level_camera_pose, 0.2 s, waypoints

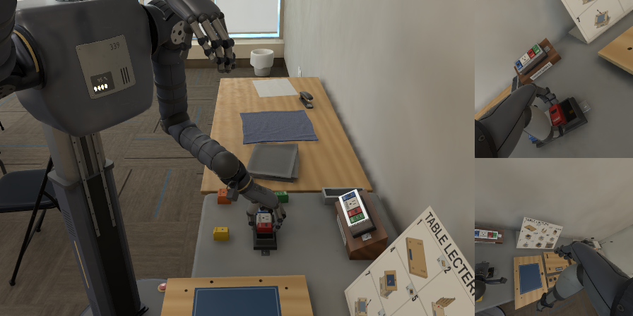R -63 206 732, 0 100 0, 79 0 -61, 96, tips 15 -12 123, 21 106 124, 4 106 125, -13 107 122, -28 104 102. L 61 728 872, 0 100 0, -100 0 0, 44, tips 15 -17 125, 25 -76 125, 7 -76 125, -11 -43 56, -22 -42 51. Base. Camera 1517, -1 50 87, 100 2 0
R484552433500600500579500439096t500500500i500500500m500500500r500500500l500500500 L515682468500600500400500500044t500500500i500500500m500500500r500500500l500500500 B500500500

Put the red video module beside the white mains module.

L515682468500600500400500500053t500505500i500496500m500496500r501502503l500501502
